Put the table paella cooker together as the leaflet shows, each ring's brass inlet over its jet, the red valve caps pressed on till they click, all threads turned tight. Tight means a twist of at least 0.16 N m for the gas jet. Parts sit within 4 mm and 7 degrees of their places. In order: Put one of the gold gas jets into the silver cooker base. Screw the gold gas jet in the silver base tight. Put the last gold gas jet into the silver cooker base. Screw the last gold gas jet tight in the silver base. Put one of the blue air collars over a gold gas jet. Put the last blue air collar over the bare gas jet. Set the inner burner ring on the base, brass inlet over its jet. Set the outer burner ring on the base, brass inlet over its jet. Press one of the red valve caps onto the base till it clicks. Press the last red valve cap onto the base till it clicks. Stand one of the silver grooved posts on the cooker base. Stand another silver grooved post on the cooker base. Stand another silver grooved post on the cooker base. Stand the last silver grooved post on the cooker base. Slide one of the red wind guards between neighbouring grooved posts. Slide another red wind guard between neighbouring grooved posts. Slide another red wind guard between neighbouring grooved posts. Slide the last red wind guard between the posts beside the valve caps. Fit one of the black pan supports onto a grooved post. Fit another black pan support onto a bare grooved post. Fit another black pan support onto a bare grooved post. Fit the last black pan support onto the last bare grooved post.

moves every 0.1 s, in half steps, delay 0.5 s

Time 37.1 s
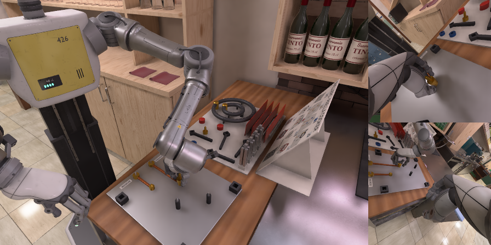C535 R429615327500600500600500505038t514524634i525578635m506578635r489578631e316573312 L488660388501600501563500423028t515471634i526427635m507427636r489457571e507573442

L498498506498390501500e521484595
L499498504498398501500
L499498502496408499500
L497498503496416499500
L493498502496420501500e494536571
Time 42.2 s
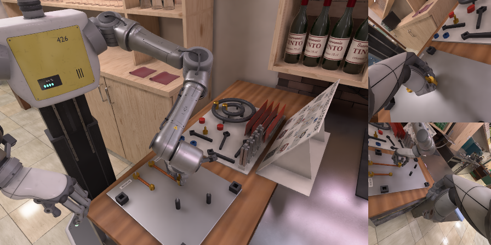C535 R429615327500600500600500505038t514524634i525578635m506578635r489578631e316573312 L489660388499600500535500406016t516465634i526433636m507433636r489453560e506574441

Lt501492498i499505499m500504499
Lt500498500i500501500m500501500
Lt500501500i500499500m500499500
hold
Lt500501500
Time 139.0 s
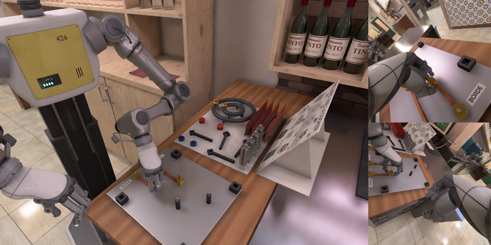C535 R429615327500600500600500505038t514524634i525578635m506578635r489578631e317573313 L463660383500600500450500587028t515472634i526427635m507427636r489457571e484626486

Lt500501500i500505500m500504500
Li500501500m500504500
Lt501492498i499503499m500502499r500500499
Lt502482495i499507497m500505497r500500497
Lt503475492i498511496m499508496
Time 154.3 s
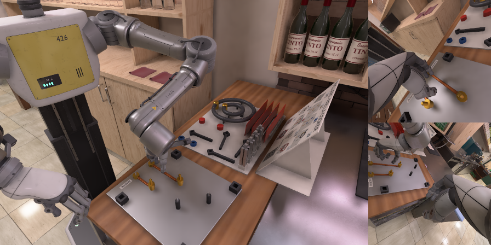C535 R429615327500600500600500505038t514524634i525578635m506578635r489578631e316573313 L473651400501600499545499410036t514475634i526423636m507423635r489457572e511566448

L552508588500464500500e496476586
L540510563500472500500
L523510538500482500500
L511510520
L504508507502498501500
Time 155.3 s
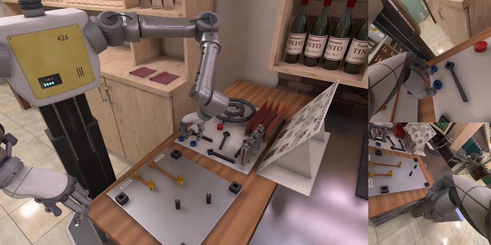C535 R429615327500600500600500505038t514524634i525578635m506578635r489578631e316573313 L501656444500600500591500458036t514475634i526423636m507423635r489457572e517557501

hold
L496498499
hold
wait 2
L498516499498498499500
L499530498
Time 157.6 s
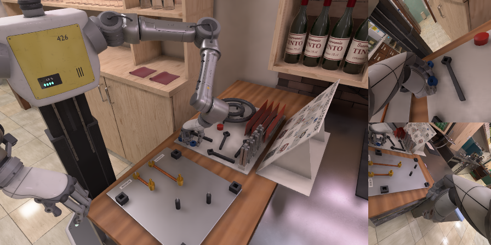C535 R429615327500600500600500505038t514524634i525578635m506578635r489578631e316573313 L501664444500600500591500459027t515471634i526429635m507428635r489457572e517562499

Lt501487497i499507498m499505498
Lt501489497r500500497
Lt501489497i499508498m500506498r500500497
Lt501489497r500500497
Lt501489497r500500497
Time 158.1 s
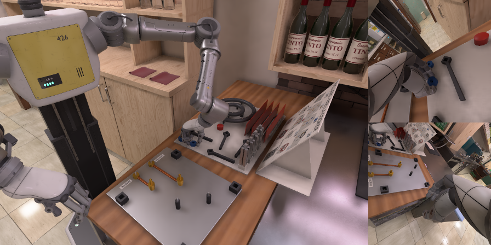C535 R429615327500600500600500505038t514524634i525578635m506578635r489578631e316573313 L501664444500600500591500459024t515471634i526430636m507431635r489457571e517562499

Lt501489497r500499497
L498488499t501489497r500499497
L499468496501498498500t501489497r500499497
L493456473500488500500t501488497
L485456437500474500500t501488497r500499498
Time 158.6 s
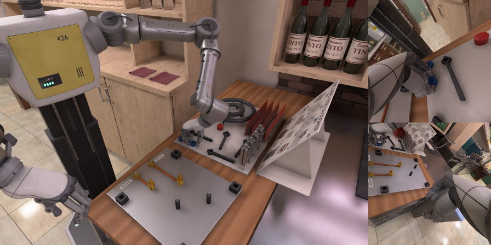C535 R429615327500600500600500505038t514524634i525578635m506578635r489578631e316573313 L501664444500600500591500459022t515470634i526431636m507431635r489457566e517562499

L475464404500460500500t501488497e506500450
L471468384500454500500t501488497r500498499e506500441
L471470375498450499500t501488497e504508435
L470472373498448499500t501488497e502512436
L470472377498448501500t501488497e500508435
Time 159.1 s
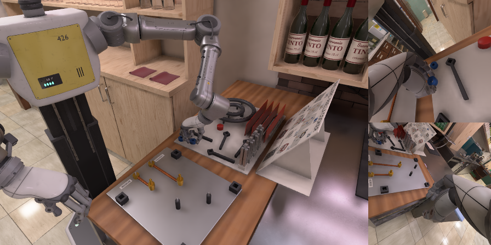C535 R429615327500600500600500505038t514524634i525578635m506578635r489578631e316573313 L500658440500600500594500465022t515470634i526431636m507432635r489455561e517560499

L472474386498452501500t501488497
L476478402496460499500t501488497
L481486422496468499500t501488497
L486494448498478499500t501488497i498507498
L492502471498486499500t501488497
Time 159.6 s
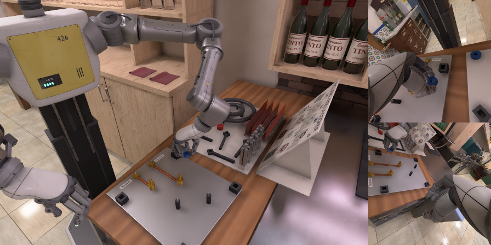C535 R429615327500600500600500505038t514524634i525578635m506578635r489578631e316573313 L494651410501600501600499506022t515470634i526431636m507432635r489453560e519560486

L495506488t501488497
L497506497t501488497
L498504501t501488497
Lt501488497
L499500502t501488497
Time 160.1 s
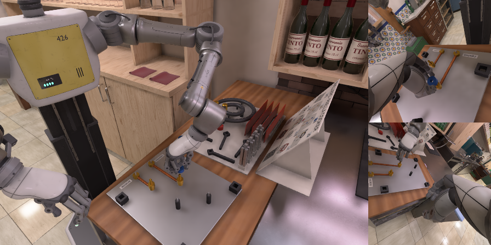C535 R429615327500600500600500505038t514524634i525578635m506578635r489578631e316573313 L489647389501600501594499534022t515470634i526431636m507432635r489453560e518561474

Lt501488497
Lt501488497
Lt501488497
Lt501488497
Lt501488497
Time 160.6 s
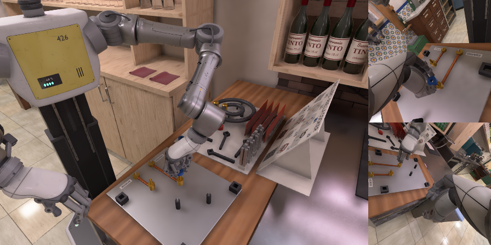C535 R429615327500600500600500505038t514524634i525578635m506578635r489578631e316573313 L489649388501600500594499535023t515470634i526431636m507432635r489453560e518562473

Lt501488497
Lt501488497
Lt501488497
L499498504t500488497
Lt500488497
Lt500488497
Lt500488497
Lt500488497
Lt500488497
L499502502499498502500t500488497
L500508500t500488497
L500510500501500502500t500488497
L498510499t500488497
L500510500t500488497
L499510502t500488497
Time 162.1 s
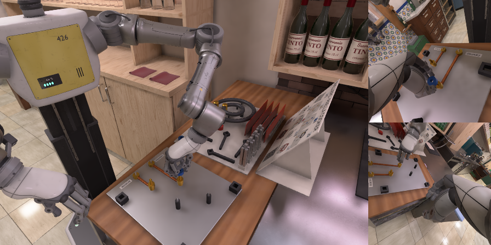C535 R429615327500600500600500505038t514524634i525578635m506578635r489578631e316573313 L489649388501600500593499535023t515470634i526431636m507432635r489453560e518562473

L499510502t500489498e498504491
L499510502t500489498e498504491
L499510502t500489497e498506493
L499510502t500489497
L499510502t500489497
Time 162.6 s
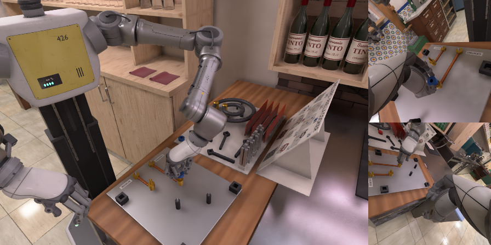C535 R429615327500600500600500505038t514524634i525578635m506578635r489578631e316573313 L489652388499600500593501536023t515470634i526431636m507432635r489453560e517564472

L499508502t500489497
L499508502t500489497
L499508502t500489497
L499510502t500489497
Lt500489497
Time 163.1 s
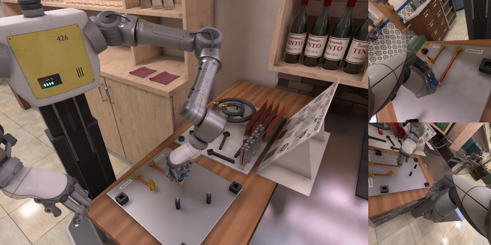C535 R429615327500600500600500505038t514524634i525578635m506578635r489578631e316573313 L489655388499600500593500536023t515470634i526431636m507432635r489453560e517565471

Lt500489498
L499498502t500489498
Lt500489498
Lt500488497
Lt500489497
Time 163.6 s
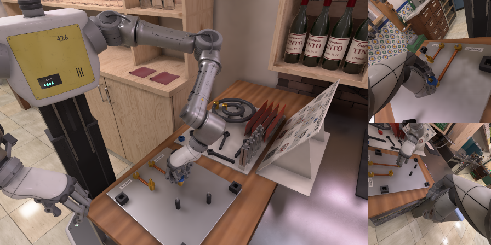C535 R429615327500600500600500505038t514524634i525578635m506578635r489578631e316573313 L489657388499600500593500536022t515470634i526431636m507432635r489453560e517567471

Lt500489497
Lt500489497
L499500502t500494499i499504499m500503499
Lt500499500i500501500m500501500
Lt500501500i500499500m500499500
hold
Lt500501500i500499500m500499500
Lt500501500i500499500m500499500
Lt499504500i500496500m500495500
Lt499505500i499492499m500492500r500502505
Lt500503500i500494500m500494500r500503507
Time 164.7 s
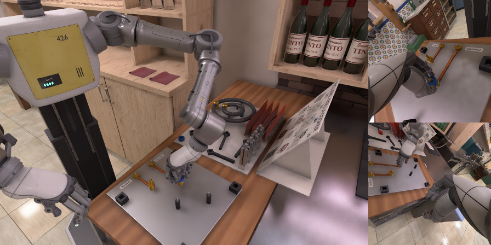C535 R429615327500600500600500505038t514524634i525578635m506578635r489578631e316573313 L489657388499600500593500536025t515471634i526430636m507430635r489453560e517567471

Li500498500r500503507
Lr500501506
hold
L499488502
L499468502r500500501
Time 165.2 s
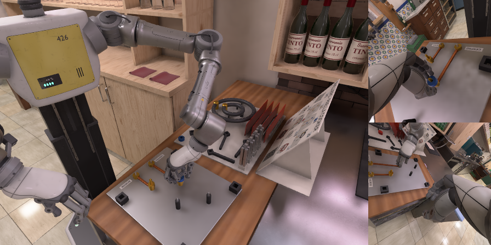C535 R429615327500600500600500505038t514524634i525578635m506578635r489578631e316573313 L489657388499600500593500536036t514476634i526423635m507424635r489455563e517567471

L499452516500504500500
L498450545500510500500
L496466580499518502500
L496492609499524502500e506480568
L497512626500528500500
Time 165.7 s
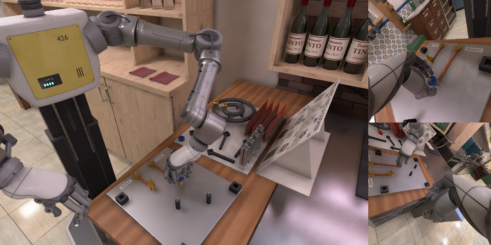C535 R429615327500600500600500505038t514524634i525578635m506578635r489578631e316573313 L489656388499600500593500536037t514476634i526423636m507423635r489456570e517567471

L498518632500530500500
L495520634502530501500
L495520634502530501500
L494520629502530501500e490484566
L495518621502528501500e489480561
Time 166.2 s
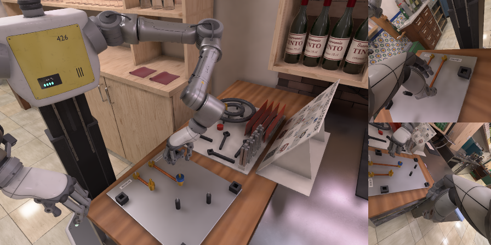C535 R429615327500600500600500505038t514524634i525578635m506578635r489578631e316573313 L489648405499600499597501523037t514476634i526423636m507422635r489457571e519560483

L497516607502526501500e488486549
L497514584502520501500
L496514557502512501500
L497514532502508501500
L498512516
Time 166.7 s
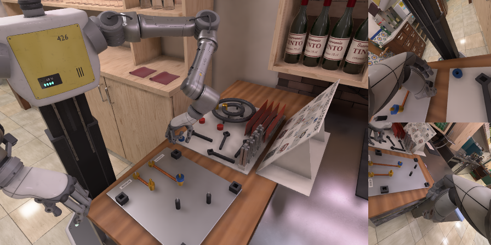C535 R429615327500600500600500505038t514524634i525578635m506578635r489578631e316573313 L488653437500600499600500497037t514476634i526423636m507422635r489457571e517556504

L499508504
L498504501
hold
L498500501
hold
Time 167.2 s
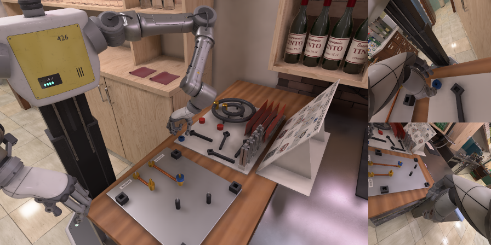C535 R429615327500600500600500505038t514524634i525578635m506578635r489578631e317573313 L487657453499600499599501484037t514476634i526423636m507422635r489457571e514554514

hold
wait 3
L498498499
hold
hold
L498498501
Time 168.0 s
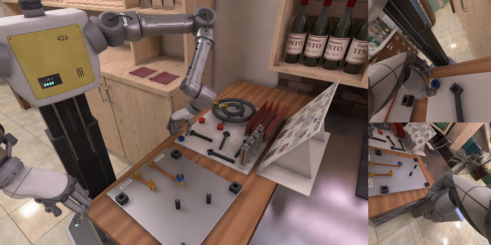C535 R429615327500600500600500505038t514524634i525578635m506578635r489578631e317573313 L487658454499600500599501484037t514476634i526423636m507422635r489457571e514555514

hold
L498500501
L498512501499500498500
L498526499
L498528499
L498520499
L498510501
L498506501
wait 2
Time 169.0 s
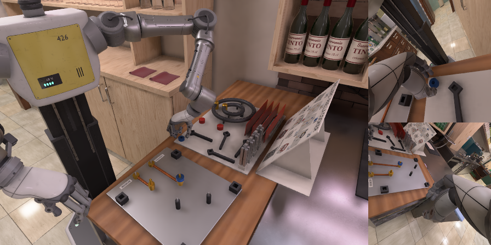C535 R429615327500600500600500505038t514524634i525578635m506578635r489578631e317573313 L487662453500600500599500484037t514476634i526423636m507422635r489457571e514556513

hold
Lt501497500i500504500m500503500
Lt501495500i500506500m500505500
Lt501495500i500506500m500505500
Lt501496500i500506500m500505500
Lt501496500i500501500m500505500
Lt501496500m500505500
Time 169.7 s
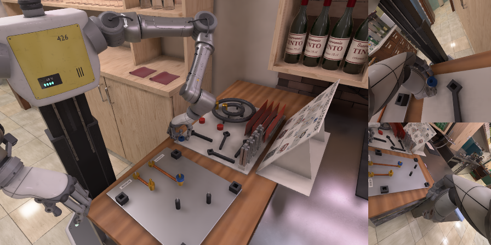C535 R429615327500600500600500505038t514524634i525578635m506578635r489578631e317573313 L487664453500600499599500484037t514476634i526423636m507422635r489457571e515559512

Lt500498499i499505499m500501499
Lt500494498i499507498m499503498r500500499
Lt501491497i499507498m499505497r500500497
Lt501490498
Lt500491498m500504499r500500497
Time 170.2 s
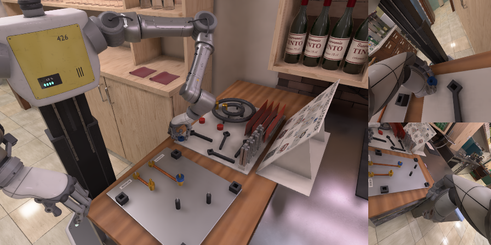C535 R429615327500600500600500505038t514524634i525578635m506578635r489578631e317573313 L487664453500600499599500484026t515470634i526428636m507429636r489457571e514559512

Lt500491498r500500497
Lt500491498r500500497
Lt500491498r500500497
Lt500491498r500499497
L498488499t500491498r500499497
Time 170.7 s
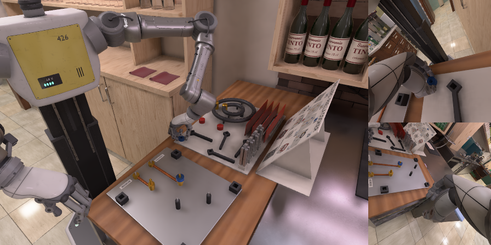C535 R429615327500600500600500505038t514524634i525578635m506578635r489578631e317573313 L487664453500600499599500484023t515469634i526431635m506430635r489456568e515559512

L495468495500498500500t500491498
L489456474500494500500t500491498r500499498
L476458439500486500500t500491498e510492465
L463468404500480500500t500491498r500499499
L456474384500476500500t500491498r500499499
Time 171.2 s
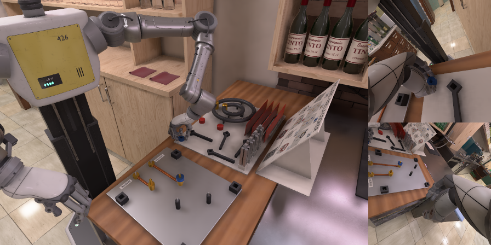C535 R429615327500600500600500505038t514524634i525578635m506578635r489578631e317573313 L487664453500600499599500484023t515470634i526431635m507430635r489456564e514559512

L455478375500474500500t500489497
L455478375498472499500t500489497m500505498e510524413
L453478374498472499500t500489497e507520409
L452478376498472499500t499490498e502520405
L452478376498472501500t499490498e498518406
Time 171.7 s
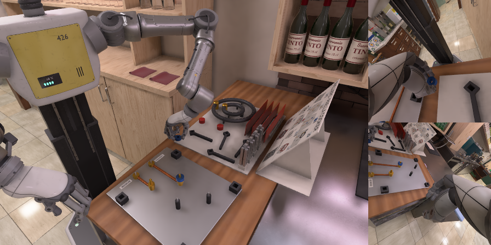C535 R429615327500600500600500505038t514524634i525578635m506578635r489578631e317573313 L483656442500600500600500492023t515470634i526431635m507430635r489455561e516556507

L455478381496474501500t499490498
L461482395496478499500t499489497
L470486417498482499500t499489497
L477494442498486499500t499489497
L487502467496492499500t499489497
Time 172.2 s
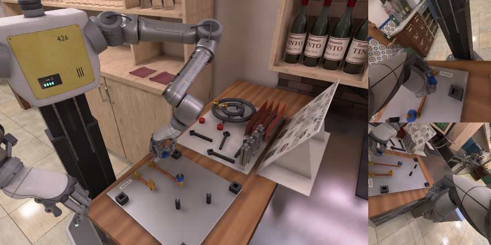C535 R429615327500600500600500505038t514524634i525578635m506578635r489578631e317573313 L472651410501600501599499516022t515469634i526431635m507430635r489454560e518562486

L494508486498496499500t499489497
Lt499490497
L500504500498498499500t499490497
Lt499489497
Lt499489497m500504499
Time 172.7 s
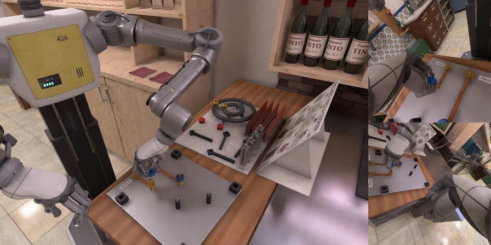C535 R429615327500600500600500505038t514524634i525578635m506578635r489578631e316573313 L463647385501600501594499533022t515469634i526431635m507430635r489454560e516565467

Lt499489497
Lt499490498
Lt498490497m500505498
Lt498490497
Lt498490497
